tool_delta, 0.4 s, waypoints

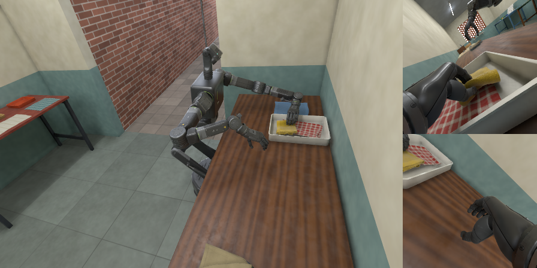R 218 833 983, 14 99 1, 96 -14 -22, 53, tips 15 13 124, 21 81 126, 4 81 125, -13 81 121, -28 83 109. L 511 940 1330, -28 85 -45, 39 53 75, 5, tips 19 -39 124, 21 -60 125, 4 -58 125, -12 -54 122, -27 -56 109. Base. Camera 986, -8 58 81, 99 13 0

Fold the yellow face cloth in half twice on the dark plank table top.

R502501500500500500501t500500500i500500500m500499500r500499500l500500499 L500483493501500500495t498485494i500509497m501504498r500500500l500499500 B501500500
